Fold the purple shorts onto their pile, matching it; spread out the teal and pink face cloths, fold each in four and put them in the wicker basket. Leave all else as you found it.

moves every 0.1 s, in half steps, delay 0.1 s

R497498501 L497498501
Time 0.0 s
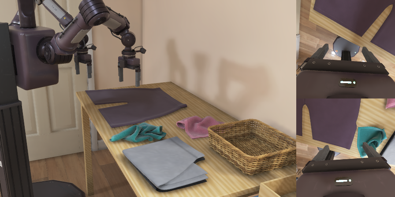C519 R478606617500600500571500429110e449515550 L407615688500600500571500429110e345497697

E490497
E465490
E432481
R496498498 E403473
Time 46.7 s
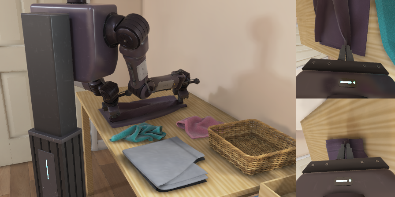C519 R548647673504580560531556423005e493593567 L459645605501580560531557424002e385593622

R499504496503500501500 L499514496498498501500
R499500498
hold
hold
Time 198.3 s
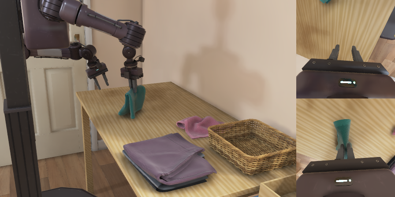C519 R483622636510599504584494446009e484538562 L439627671531594514415534460040e331573668

R519486491498470495500e514456497
R518486488498470495500e510464496
R519486486498470495500
R519488486498470495500
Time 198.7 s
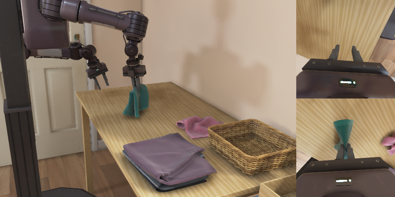C519 R487619634513599505594490467009e487529561 L439627671531594514415534460040e331573668

R521488487498470495500
R521486485498470495500
R521484485498470495500
R522484483499470493500
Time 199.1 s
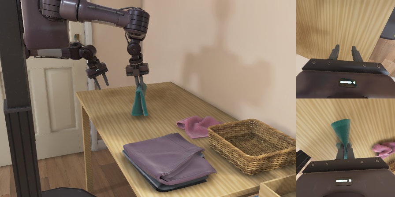C519 R492617632515599506598486490009e488525558 L439627671531594514415534461040e331573668

R520484483499472491500
R523480482498474490500
R523480482498474488500
R524478480498474488500
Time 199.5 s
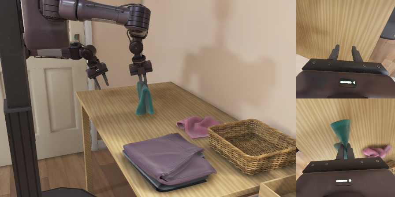C519 R497613628519598509597480511009e489522553 L439627671531594514415534461040e331573668

R525478478498476488500
R526478479498476488500e502474475
R527478477498474488500
R519482482497480492500
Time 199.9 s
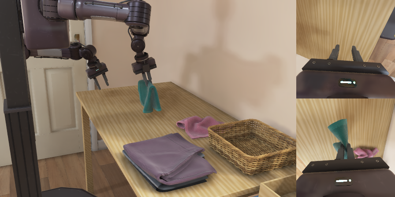C519 R503609624526596512591472529009e490517546 L439627671531594514415534461040e331573668

R508490492
hold
hold
hold
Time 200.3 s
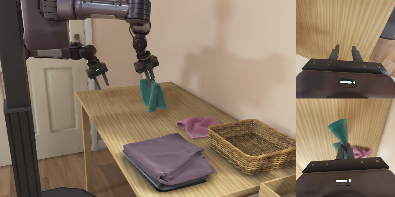C519 R506607622528595513588469537009e490515543 L439627671531594514415534461040e331574668

hold
hold
hold
hold
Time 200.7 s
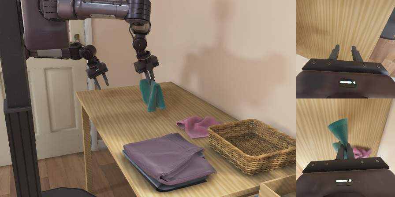C519 R506607622528595513588469537009e490515543 L439627671531594514415534461040e331574668

hold
hold
hold
hold
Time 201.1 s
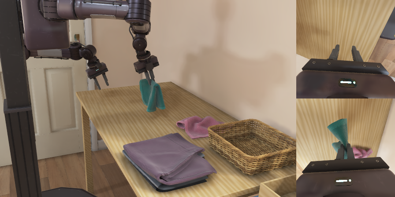C519 R506607622528595513588469537009e490515543 L439627671531594514415534461040e331574668

hold
hold
hold
hold
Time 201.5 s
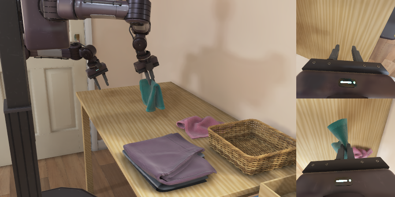C519 R506607622528595513588469537009e490515544 L439627671531594514415534461040e331574668

hold
hold
hold
hold
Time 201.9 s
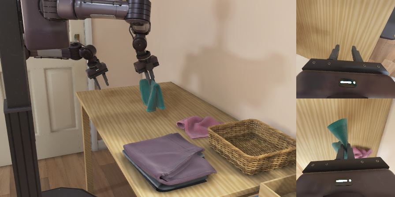C519 R506607622528595513588469537009e490515544 L439627671531594514415534461040e331574668

hold
hold
hold
hold
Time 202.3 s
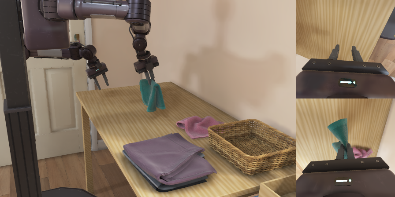C519 R506607622528595513588469537009e490515544 L439627671531594514415534461040e331574668

hold
hold
hold
hold
